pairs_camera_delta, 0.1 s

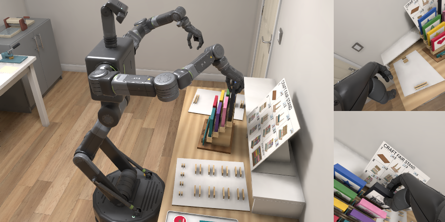R 325 -102 1502, 3 82 57, 97 11 -22, 11, tips 15 34 125, 24 60 125, 6 59 126, -10 42 56, -22 42 51. L 172 -399 1921, 1 82 57, -98 -10 16, 28, tips 15 -25 124, 23 -68 125, 6 -68 125, -10 -40 66, -21 -39 59. Base. Camera 1128, -1 -82 -57

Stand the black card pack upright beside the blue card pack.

R: position x=+3 y=+13 z=+8 grip=-11 thumb thumb_x=+2 thumb_y=+20 thumb_z=-7 index index_x=-1 index_y=-8 index_z=-3 middle middle_x=-1 middle_y=-10 middle_z=-5 ring ring_x=+0 ring_y=+0 ring_z=+0 little little_x=+1 little_y=-1 little_z=+0 | L: position x=+0 y=+0 z=+0 rotation rx=+0.0 ry=+0.0 rz=-0.1 grip=+1 thumb thumb_x=+0 thumb_y=+0 thumb_z=+0 middle middle_x=+0 middle_y=-1 middle_z=+0 ring ring_x=+0 ring_y=+0 ring_z=-1 little little_x=+0 little_y=+0 little_z=+0 | base forward=+0 left=+0 turn_left=+0.0
